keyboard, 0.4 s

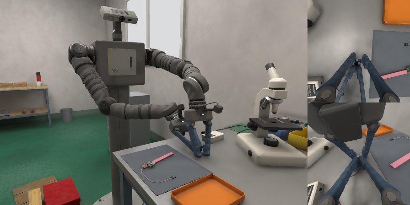R 169 312 682, 34 39 -85, -93 0 -37, 0. L 178 313 650, 7 96 -26, -92 -4 -40, 21. Camera 1150, 0 19 98, 100 0 0

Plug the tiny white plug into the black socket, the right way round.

L> a1 f1 w2 x9
